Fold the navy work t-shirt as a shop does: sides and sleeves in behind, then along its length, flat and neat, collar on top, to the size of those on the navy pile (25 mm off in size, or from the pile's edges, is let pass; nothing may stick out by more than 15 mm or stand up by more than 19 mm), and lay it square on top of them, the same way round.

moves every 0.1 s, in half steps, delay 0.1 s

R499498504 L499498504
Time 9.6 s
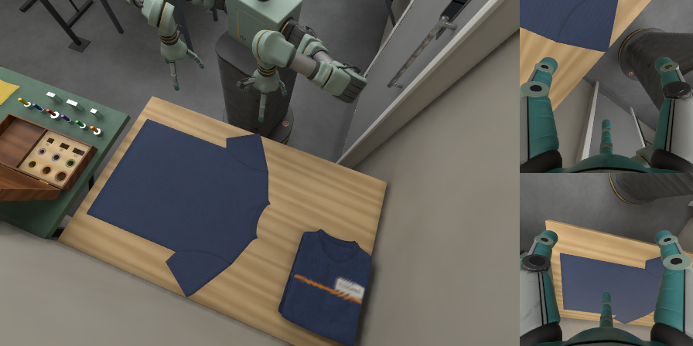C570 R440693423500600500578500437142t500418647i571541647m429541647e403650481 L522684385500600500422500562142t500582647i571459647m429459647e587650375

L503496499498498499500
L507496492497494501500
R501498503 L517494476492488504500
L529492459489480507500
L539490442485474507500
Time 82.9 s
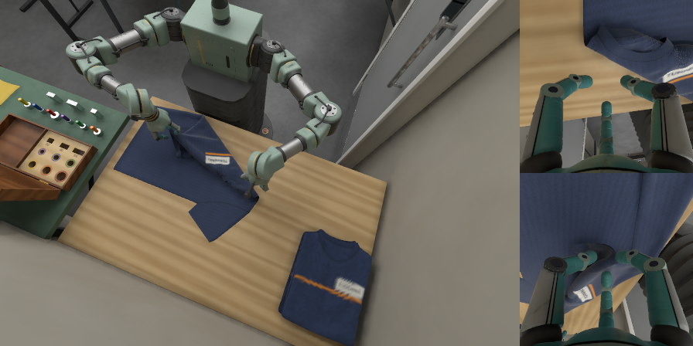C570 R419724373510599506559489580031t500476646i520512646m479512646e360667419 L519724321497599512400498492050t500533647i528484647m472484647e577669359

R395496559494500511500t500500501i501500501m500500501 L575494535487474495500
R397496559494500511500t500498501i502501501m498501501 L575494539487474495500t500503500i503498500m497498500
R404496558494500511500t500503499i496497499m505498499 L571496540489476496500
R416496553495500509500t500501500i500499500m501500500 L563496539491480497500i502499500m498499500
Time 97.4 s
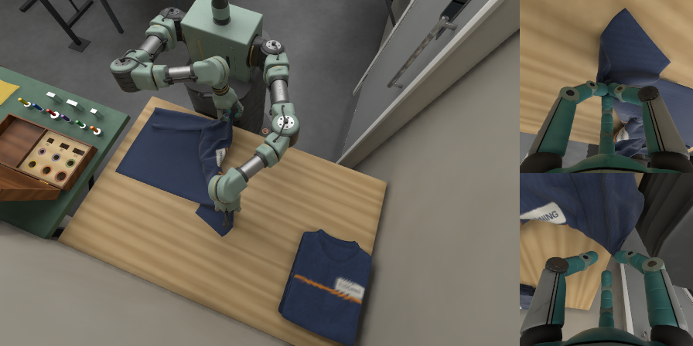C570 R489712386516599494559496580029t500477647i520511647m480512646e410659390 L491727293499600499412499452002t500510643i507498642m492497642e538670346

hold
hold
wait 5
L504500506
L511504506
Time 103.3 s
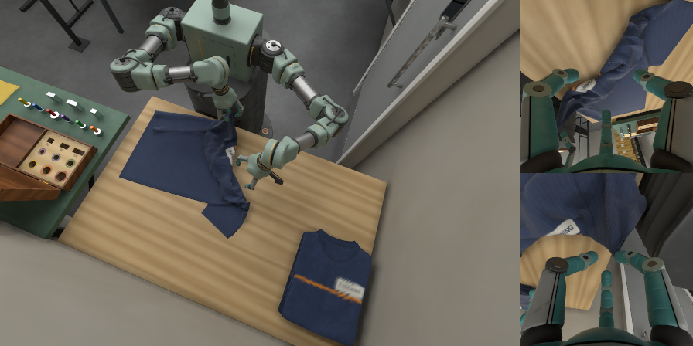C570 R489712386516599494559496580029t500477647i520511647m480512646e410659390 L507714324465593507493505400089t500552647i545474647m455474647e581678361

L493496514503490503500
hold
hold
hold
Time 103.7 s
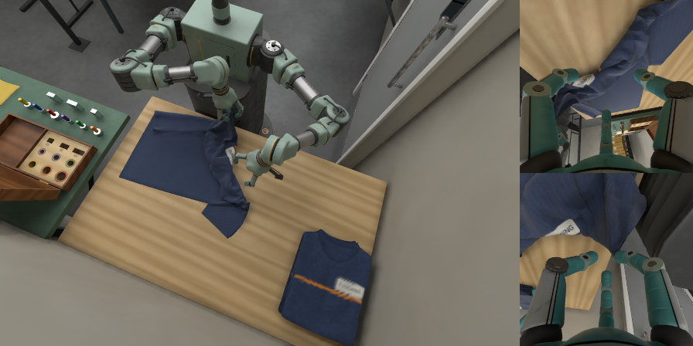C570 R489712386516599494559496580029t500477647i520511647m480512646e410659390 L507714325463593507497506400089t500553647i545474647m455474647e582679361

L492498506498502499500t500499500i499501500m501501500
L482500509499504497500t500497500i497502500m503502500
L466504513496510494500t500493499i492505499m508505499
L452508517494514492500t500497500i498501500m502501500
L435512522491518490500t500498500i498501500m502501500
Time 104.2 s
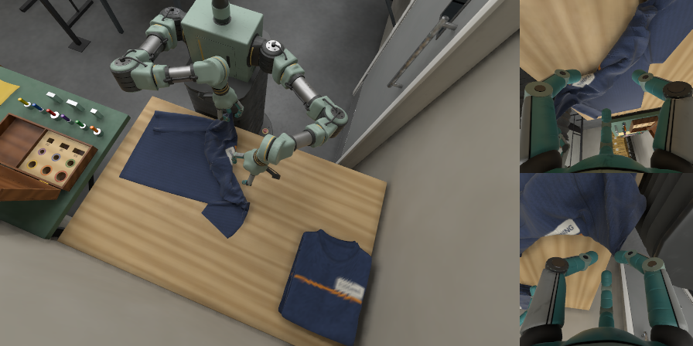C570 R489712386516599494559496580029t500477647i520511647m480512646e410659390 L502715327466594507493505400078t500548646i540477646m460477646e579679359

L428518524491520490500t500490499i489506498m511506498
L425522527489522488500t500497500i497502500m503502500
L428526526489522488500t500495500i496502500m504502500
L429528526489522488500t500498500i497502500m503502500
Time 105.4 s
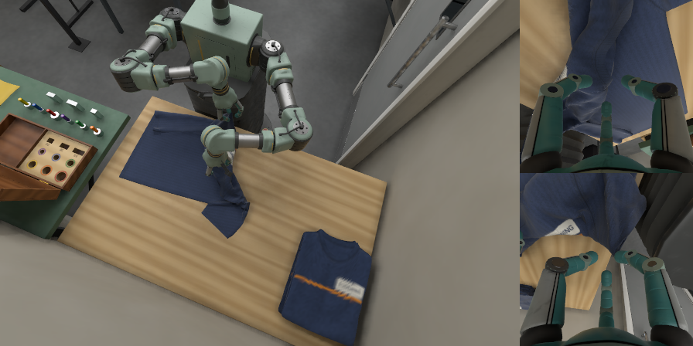C570 R489712386516599494559496580029t500477647i520511647m480512646e410659390 L470732337488599500456495410047t500532647i527485647m473485647e547680346

L466560513496518488500t500495500i496502500m504502500
L480560508496512492500t500497499i496502499m504502499
L490558505t500488496i485508494m515508494
L497546503t500496499i495503498m505503498
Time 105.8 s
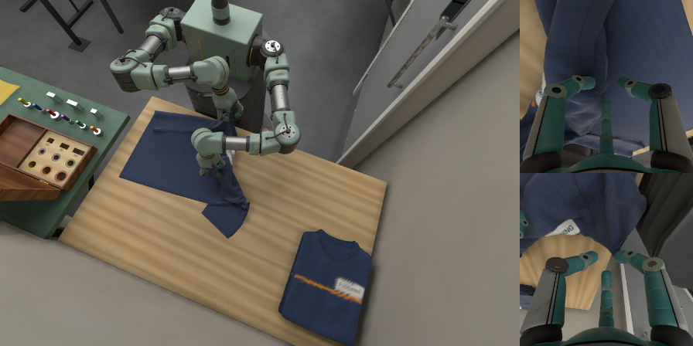C570 R489712386516599494559496580029t500477647i520511647m480512646e410659390 L466743338493600499448496414033t500526645i521488645m479488645e540684345

L499532504t500491497i489507495m511506495
Lt500505502i507496503m493496503
Lt500505502
Li509494505m490494505
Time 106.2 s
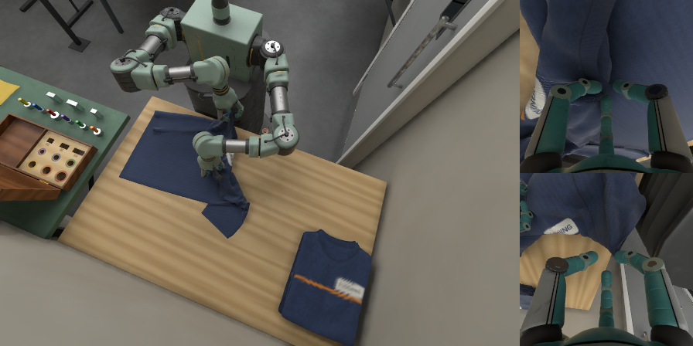C570 R489712386516599494559496580029t500477647i520511647m480512646e410659390 L466747338493600499448495415032t500525646i520488645m480488645e540687345

L499498502t500499501i502499502m497499502
Lt500495499i494504498m506504498
Lt500498500i498502500m503502500
L499498502t500494498i491506496m510505496
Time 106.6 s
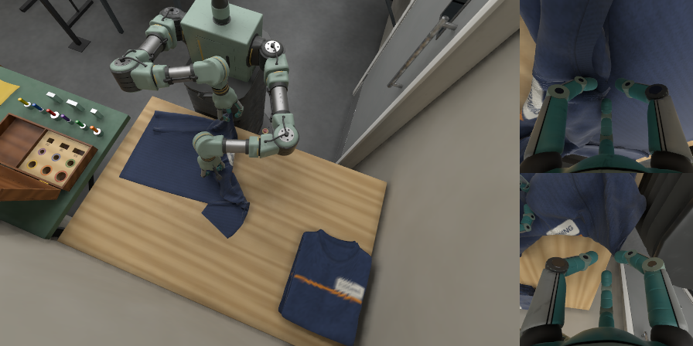C570 R489712386516599494559496580029t500477647i520511647m480512646e410659390 L466747338493600499448495415028t500522646i519489646m481489646e540687346

Lt500499501i499500501m501500501
Lt500496499i495503498m505503498
L499500502t500489495i486508493m514508493
Lt500498499i497502499m503502499
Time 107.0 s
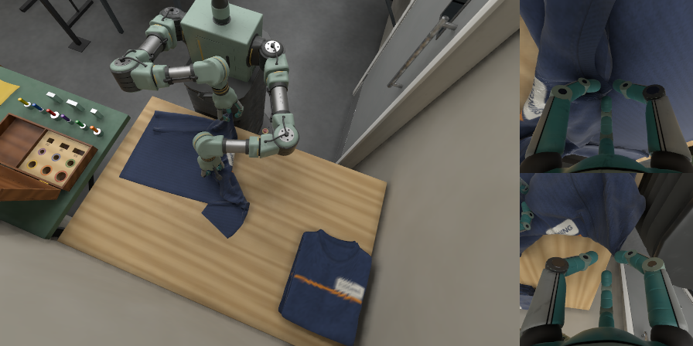C570 R489712386516599494559496580029t500477647i520511647m480512646e410659390 L466747338493600499448495415016t500517645i513492644m486493644e540687346

Lt500494498i492505496m509504496
Lt500506503i505497503m495496503
Lt500494498i492504496m509504496
L499498504t500486492i482510488m519510487
Lt500479488i475514482m526514481
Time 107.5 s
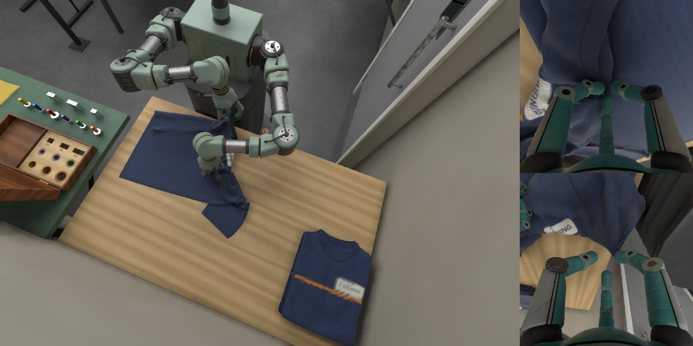C570 R489712386516599494559496580029t500477647i520511647m480512646e410659390 L466747338493600499448495415007t500513643i509495642m490495643e540687346

Lt500484490i477512482m525512481
L499500502i477511483
Lt500486492
hold
Li476511482m525511481
hold
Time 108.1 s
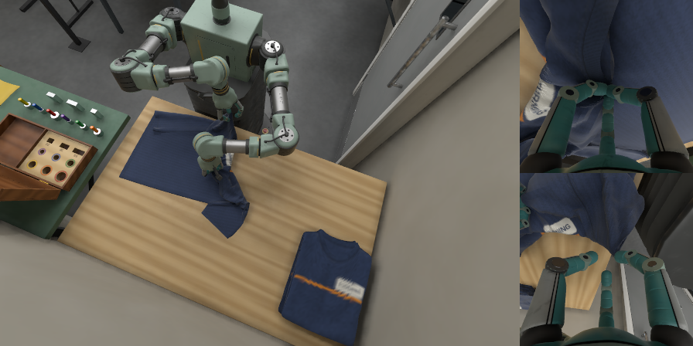C570 R489712386516599494559496580029t500477647i520511647m480512646e410659390 L466748338493600499448495415000t500506642i508499642m492499643e540687346

Lt500486491
Lm526511481
hold
Li475511481
Lt500485491m526512480
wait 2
Lt500485490i474512480
L499496502m527512479
L499488502
L503474503t500484490
L508458503
L514442503
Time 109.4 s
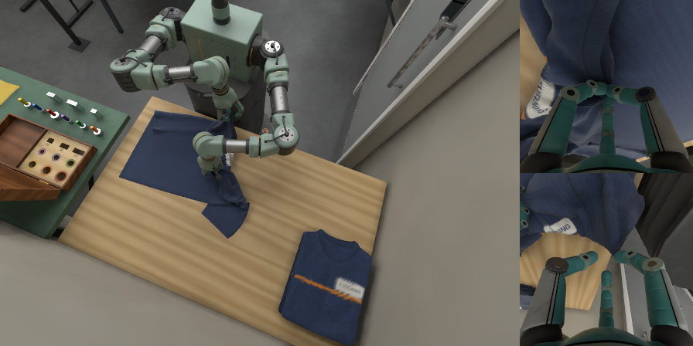C570 R489712386516599494559496580029t500477647i520511647m480512646e410659390 L467745338493600499448495414000t500506642i508499643m492499643e541685346

L520430503t500484489
L524424504
L528426504
L533430503
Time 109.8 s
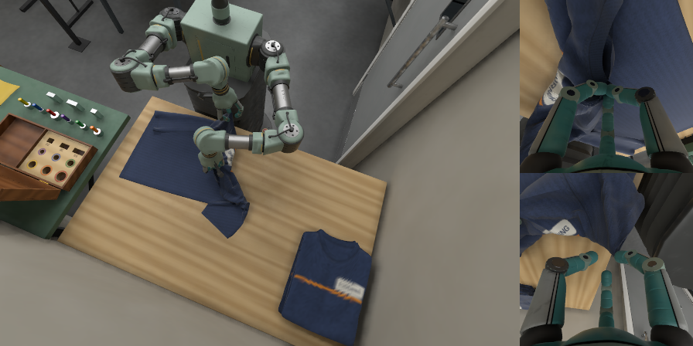C570 R489712386516599494559496580029t500477647i520511647m480512646e410659390 L470733338493600499448495414000t500506642i508499643m492499643e544678346

L539434503
L544436502
L547436504
L552438503
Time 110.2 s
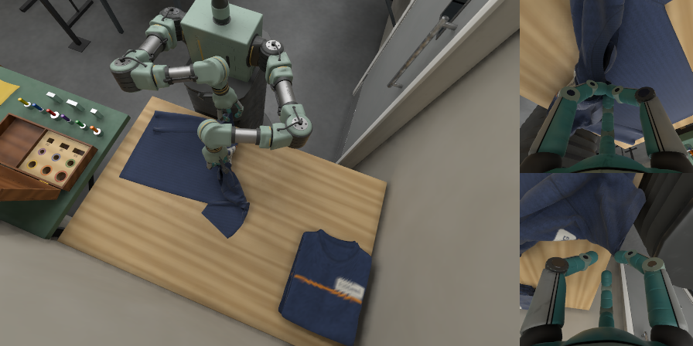C570 R489712386516599494559496580029t500477647i520511647m480512646e410659390 L476724338493600499448495415000t500506642i507499643m492499643e551671348

L557442505
L564446505
L568448505
L571452503
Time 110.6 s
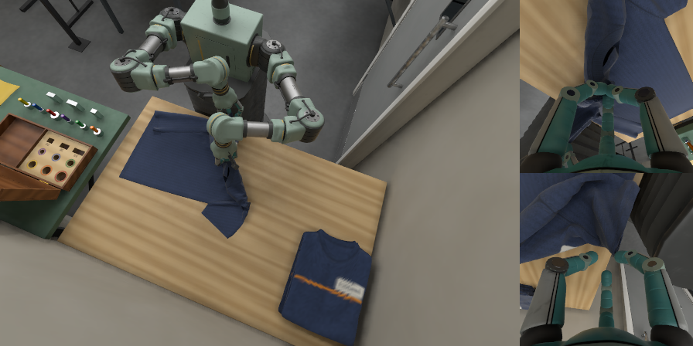C570 R489712386516599494559496580029t500477647i520511647m480512646e410659390 L488714339493600499448495415000t500506642i507499643m492499643e560666352

L567458502
L556468503
L541476504
L524486504
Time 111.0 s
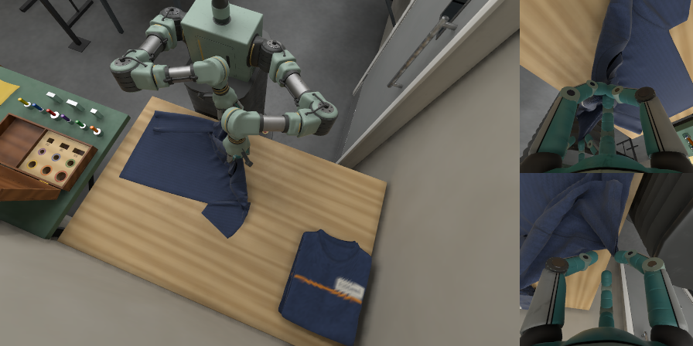C570 R489712386516599494559496580029t500477647i520511647m480512646e410659390 L498708339492600499448495415000t500506642i507499643m492499643e569664356

L511490504
hold
hold
hold
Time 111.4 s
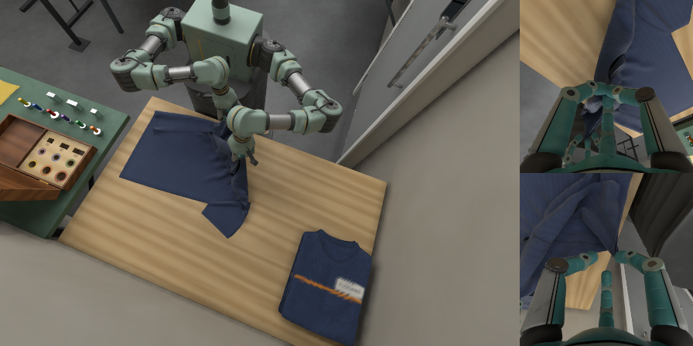C570 R489712386516599494559496580029t500477647i520511647m480512646e410659390 L500707339493600499448495415000t500506642i507499643m492499643e570663357

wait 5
L506494502
L514492503
L530486504
L546482508
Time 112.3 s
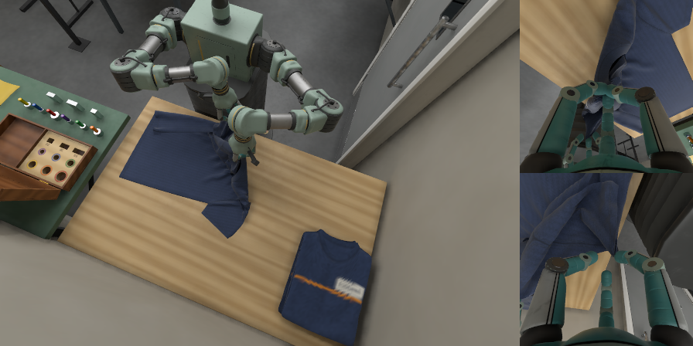C570 R489712386516599494559496580029t500477647i520511647m480512646e410659390 L503706339493600499448495415000t500506642i507499643m492499643e572663358

L561480508
L571482508
L573486509
L573490509
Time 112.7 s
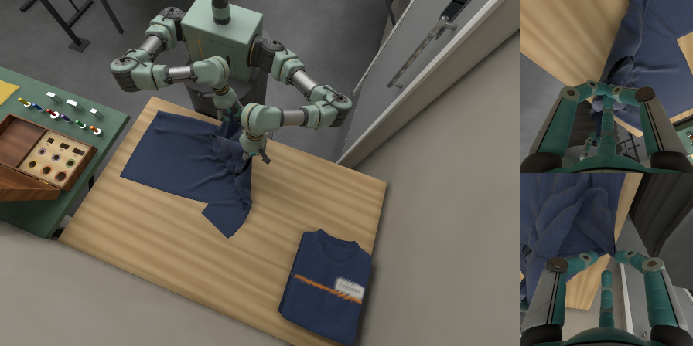C570 R489712386516599494559496580029t500477647i520511647m480512646e410659390 L513704339493600499448495414000t500506642i507498643m492499643e581663363

L571494510
L571498508
L571506510501500498500
L571514510
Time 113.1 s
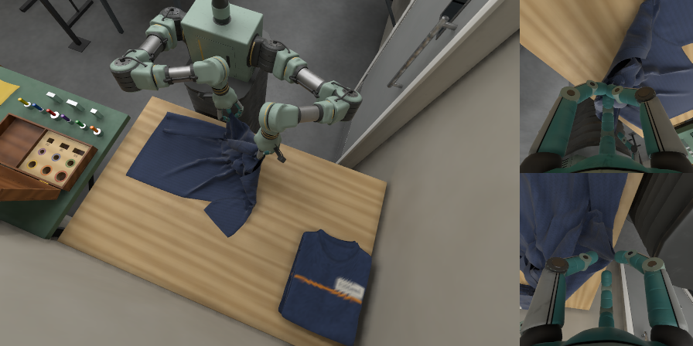C570 R489712386516599494559496580029t500477647i520511647m480512646e410659390 L525704340493600499448495414000t500506642i507498643m492499643e590665370

L569526509
L567534508
L564542510
L562548509
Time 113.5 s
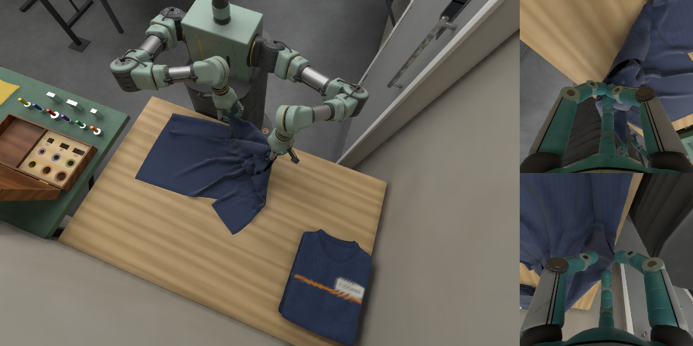C570 R489712386516599494559496580029t500477647i520511647m480512646e410659390 L538711342493600499448496414000t500506642i507498643m492499643e598670377

L560550510500500500500
L557550507501500504500
L554550508501500509500
L552552508502500513500
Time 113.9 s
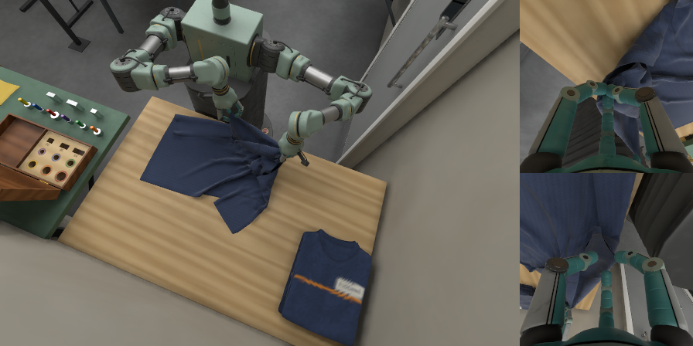C570 R489712386516599494559496580029t500477647i520511647m480512646e410659390 L547719342491600500448495414000t500506642i507498643m492499643e605676385

L551556507503500516500
L547558506502500518500
L540556506503500516500
Ri501501500 L534552506502500513500
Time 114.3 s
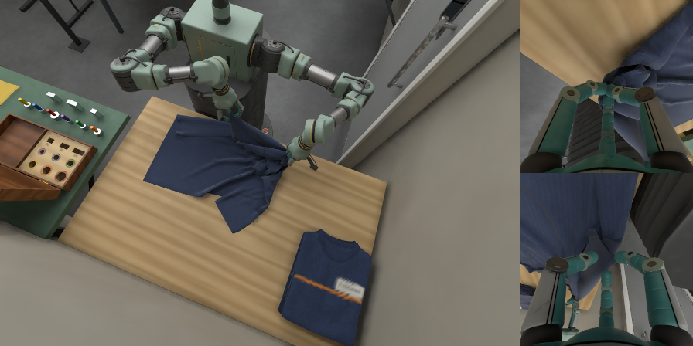C570 R489712386516599494559496580029t500477647i519511647m480512646e410659390 L555730343480598502449491414000t500506642i507498643m492500643e611681394

L524540504502500511500
L516526503i474513479
L508512503
hold
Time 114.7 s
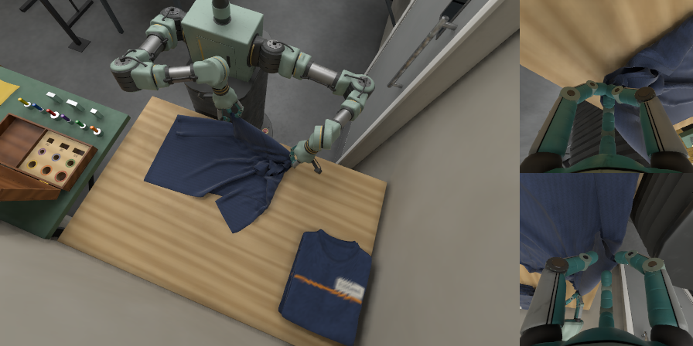C570 R489712386516599494559496580029t500477647i519512646m480512646e409659390 L558735343476597503449490414000t500506642i507498643m491500643e613683398

Ri502500500
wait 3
Ri502499501
L499500502
L501506503
L502516501
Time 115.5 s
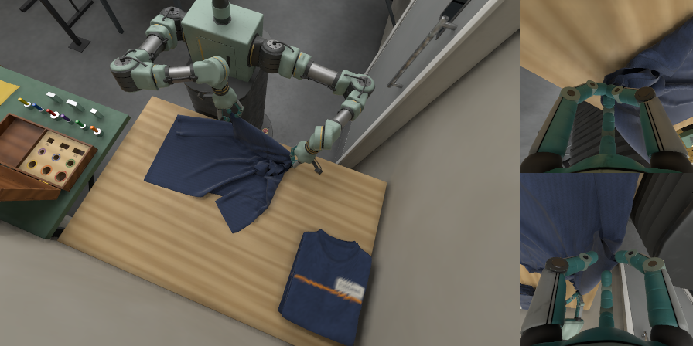C570 R489712386516599494559496580030t500477647i520511647m480512646e409659390 L558735343476597503449490414000t500506642i507498643m491500643e613683398

L504528499
Ri501500500 L505534498
L505530498
L503522499499500502500t500487491i477511481m525510481
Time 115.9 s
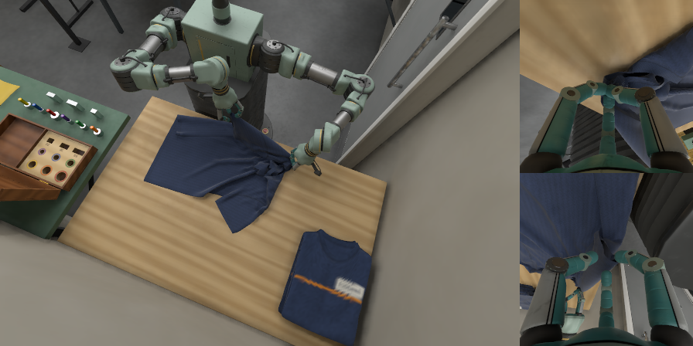C570 R489713386516599494559496580030t500477647i520511647m480512646e410659390 L559741343476597503449490414000t500506642i507498643m491500643e613684399

Lt500505500i494501495m507500495
Lt500528505i522485504m479484504
Lt500542505i535478504m466477504
Li537478504m465476504
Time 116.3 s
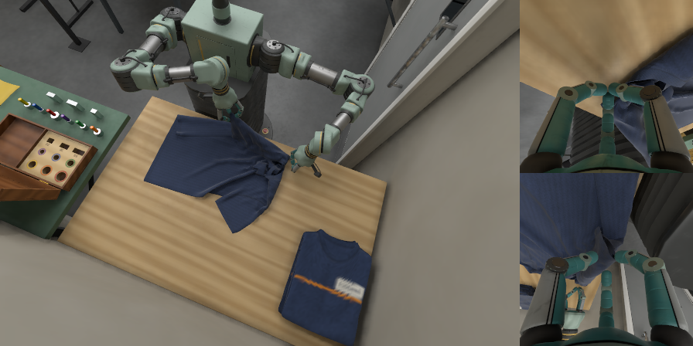C570 R489712386516599494559496580030t500477647i521511647m480512646e409659390 L559742342475597503450490414034t500528646i520489646m479490646e614684399

Ri499500500 Lt500522501i524486501
hold
hold
Li501499500
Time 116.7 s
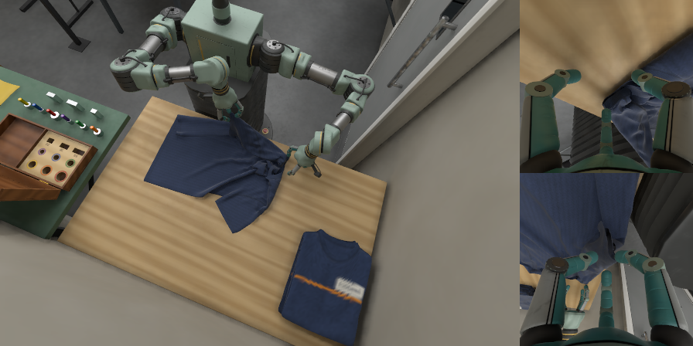C570 R489712386516599494559496580030t500477647i520511647m480512646e409659390 L559742342476597503450490414085t500550647i544475647m456475646e614684399

hold
L499494502
L501484503
L502470501
L506450500
L506440500
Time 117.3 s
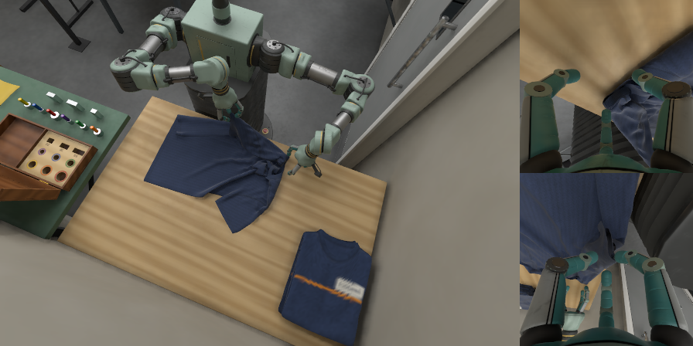C570 R489712386516599494559496580030t500477647i520511647m480512646e409659390 L559740342475597503450490414085t500550647i544475647m456475646e614683399

L506444500
L504458501
hold
hold
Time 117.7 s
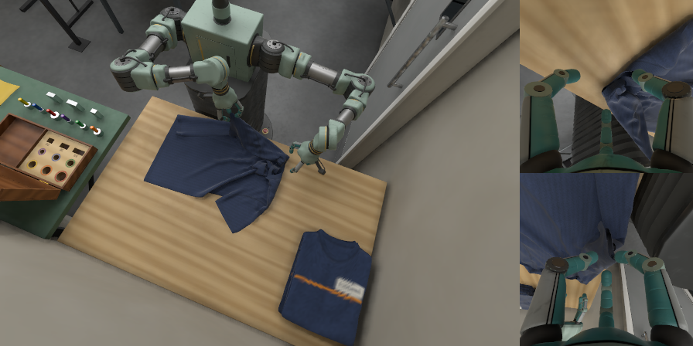C570 R489712386516599494559496580030t500477647i520511647m480512646e409659390 L560731342475597502450489414085t500550647i544475647m456475646e614683399

hold
L499496502
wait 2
R499500497 L498490499
R496502492 L499482497499500497500
R495508479 L496464492499500496500
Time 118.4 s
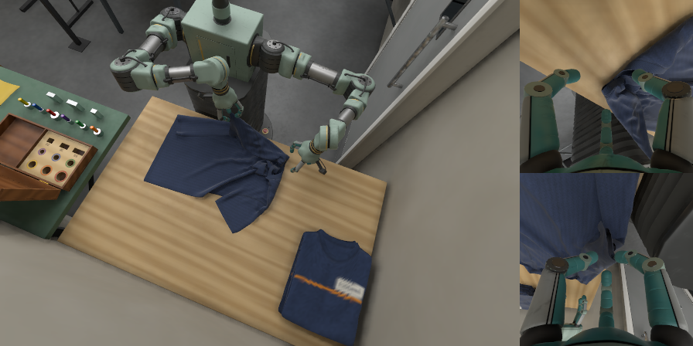C570 R489713385516599494559496580030t500477647i520511647m480512646e409659390 L561730341476597502449490414085t500550647i544475647m456475646e613683398

R490512467 L492448487500500494500
R489518454 L486434478499500491500
R487524447 L483428471499500491500t500502499i502499500m499499500
R487528445 L476434466500500489500
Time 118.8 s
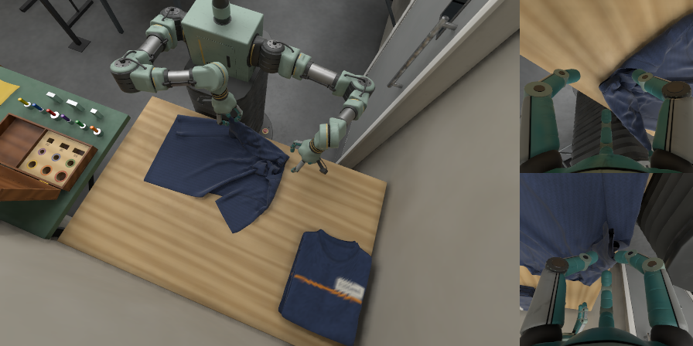C570 R487715380516599494559495580030t500477647i520511647m480512646e408661390 L560723339479598502449491414085t500550647i544475647m456475646e610680393

R491532446 L471444462500500489500t500503500i502499500m498499500
R492536451 L463454460498500487500t500504500i503498500m497498500e456464438
R493538453 L458460456498500487500t500502500i502499500m498499500e453462439
R494540456 L453464452498500487500t500504500i504498500m496498500e446456437
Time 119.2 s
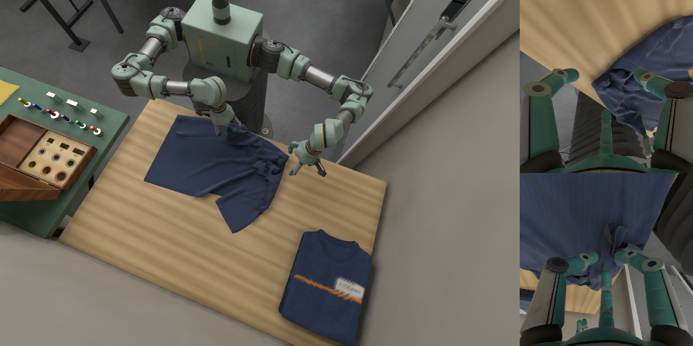C570 R486721370516599494559495580030t500477647i520511647m480512646e408665389 L555714332485599502449494414091t500554647i546473647m454473646e604675383

R495544458498500499500 L448468448498500487500t500502500i502499500m498499500e440460435
R498550463 L441474444498500487500t500506500i505497500m495497500
R499552466 L436478440498500487500t500502500i502499500m498499500
R500552470 L434482439498500489500t500505500i505497500m495497500
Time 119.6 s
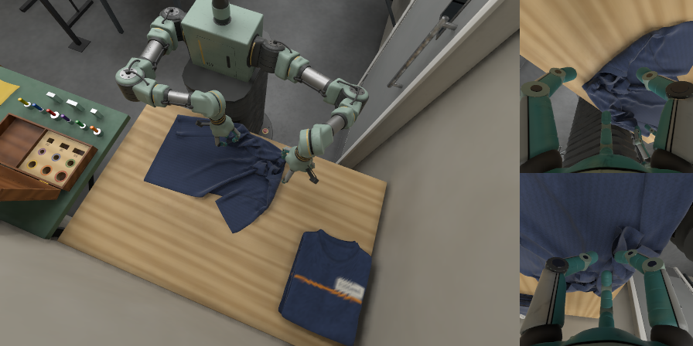C570 R485730362516599494559495580030t500477647i520511647m480512646e409671388 L545709321494600501448498414101t500559647i550471647m450471646e593668372

R500548475 L437486444498500489500t500501500i501499500m499499500
R500540483 L447490456t500504500i504498500m496498500
R500528489t500498500i502501500m498501500 L462494470498500495500
R499514496t500489500i509506500m490505500 L478496484
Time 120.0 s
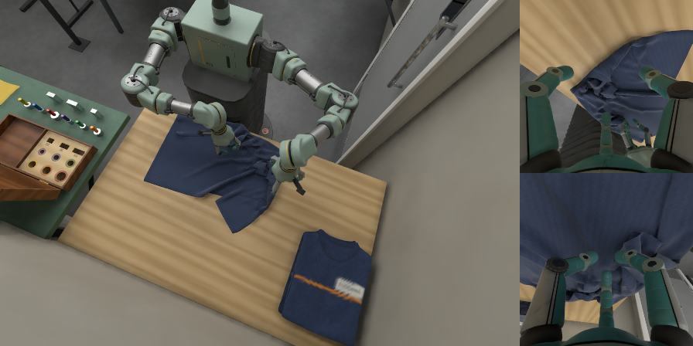C570 R485737358516599494559495580030t500477647i520511647m480512646e410676387 L536707313499600501448500414106t500561647i553469647m447469647e582664364

Rt500481500i516510500m483509500
Rt500475500i522513500m478513500
R499498502m483510500
hold
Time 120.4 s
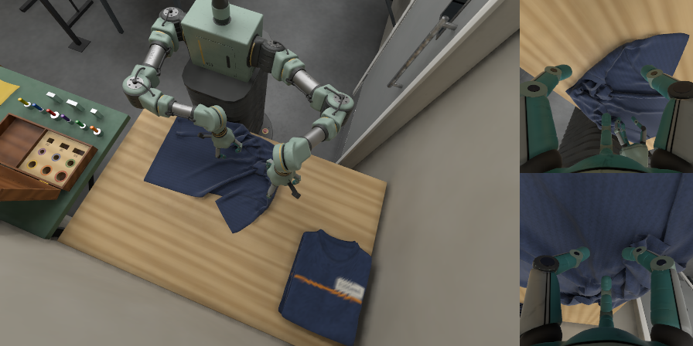C570 R486739358516599494559496580076t500453647i539523647m460523647e411677387 L535707311499600500448500414109t500563647i554469647m446469647e581664363

hold
hold
hold
R499488504
R497478503
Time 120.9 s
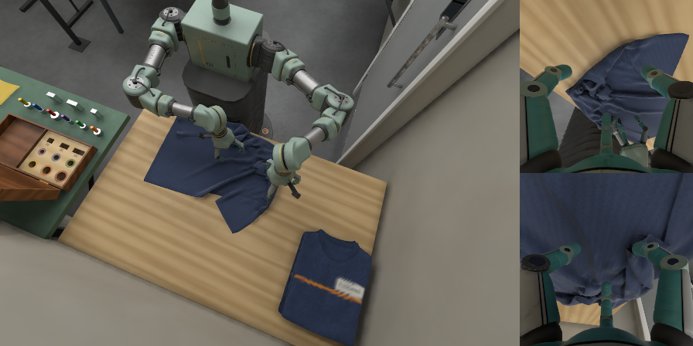C570 R486739358516599494559496580085t500450647i543525647m456525647e411677387 L535707311499600500448500414109t500563647i554469647m446469647e581664363

R494460504
R492444504
R494442506
R494450504
